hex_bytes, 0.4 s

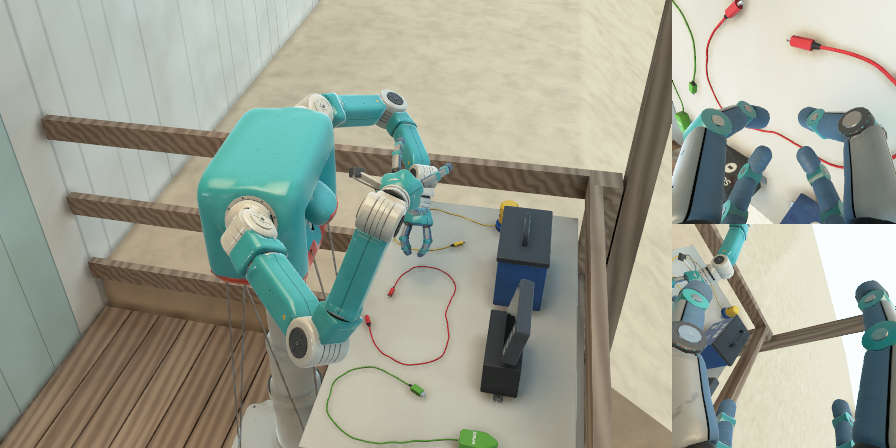R 115 754 1158, 33 23 91, 89 -39 -23, 126, tips 0 -73 123, 72 0 123, 0 72 123, -72 0 123. L 167 1273 1566, -14 81 -57, -54 42 73, 34, tips 0 24 123, 24 0 123, 0 -23 123, -24 0 123. Base. Camera 1395, -3 60 80, 100 4 0

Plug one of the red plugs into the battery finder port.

8008008008008008000008008008008008008008008008008008008008AA9329B970C7C8930BAE800800800800800800800800800800800800800800800
